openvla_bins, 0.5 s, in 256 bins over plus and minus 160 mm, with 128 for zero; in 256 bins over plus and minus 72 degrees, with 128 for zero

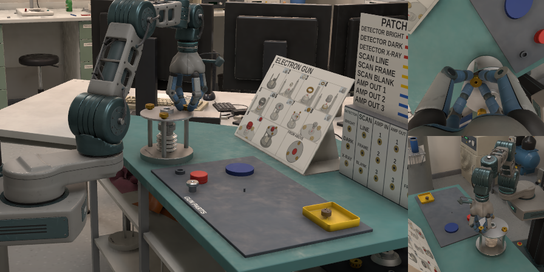R -51 -95 1925, -2 96 29, -85 13 -51, 24, tips 0 -21 158, 21 0 158, 0 22 158, -22 0 158. Base. Camera 625, 2 -96 -29

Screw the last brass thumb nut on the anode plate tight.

128 128 128 127 201 149 10 128 134 125 119 128 123 128 119 123 137 128 124 128 128 128
